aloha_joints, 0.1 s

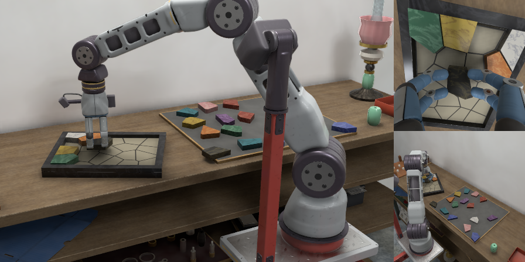R joints -49 27 88 0 65 64, 701 443 45, 0 0 -100, 97 -26 0, 31, tips 19 -25 131, 18 22 131, -18 28 130, -18 -29 130. Torso joints 176. Camera -587 785 620, 83 -41 -38, -44 -90 1
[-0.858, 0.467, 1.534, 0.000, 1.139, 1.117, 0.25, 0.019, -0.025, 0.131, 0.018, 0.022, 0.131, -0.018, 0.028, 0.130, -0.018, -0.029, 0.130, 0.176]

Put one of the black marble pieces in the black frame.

[-0.857, 0.470, 1.538, 0.000, 1.130, 1.120, 0.13, 0.019, -0.021, 0.129, 0.018, 0.014, 0.128, -0.018, 0.021, 0.128, -0.018, -0.022, 0.128, 0.176]
